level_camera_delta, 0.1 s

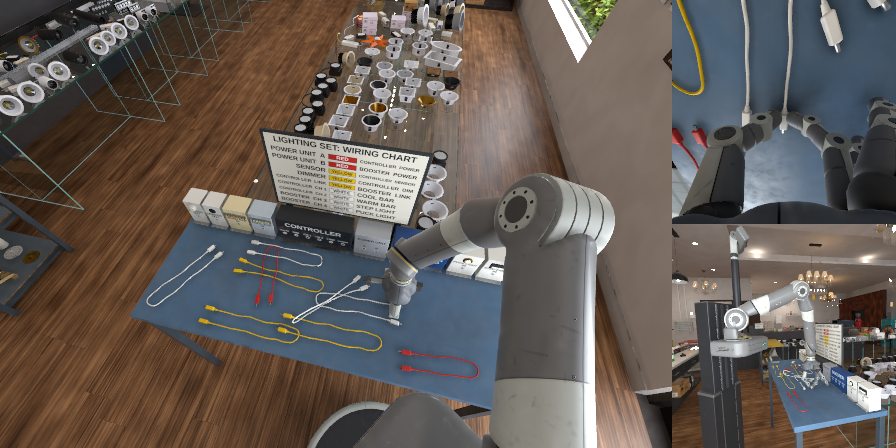R 188 945 367, 4 100 -4, 20 3 98, 5, tips 0 -15 175, 30 112 167, 0 13 177, -30 111 168. Base. Head 48 54. Camera 968, 0 81 59, 100 0 0

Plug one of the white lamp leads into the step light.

R500501500500500500495t500521489i500492505m500467482r500493504
